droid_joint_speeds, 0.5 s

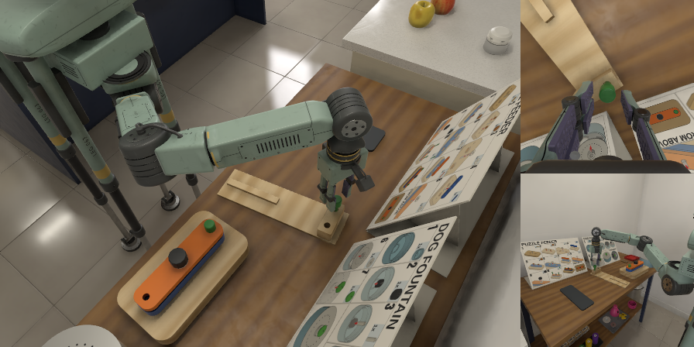R joints 37 111 -86 80 -70 97 69, 790 55 949, 0 0 -100, 41 91 0, 38. Torso joints 587. Base. Camera 993 -408 1689, -41 45 -80, 80 59 -8

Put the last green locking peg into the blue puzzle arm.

[0.01, -0.03, -0.01, 0.03, -0.02, -0.03, 0.01, 0.86, 0.001, 0.000, 0.000, 0.000]
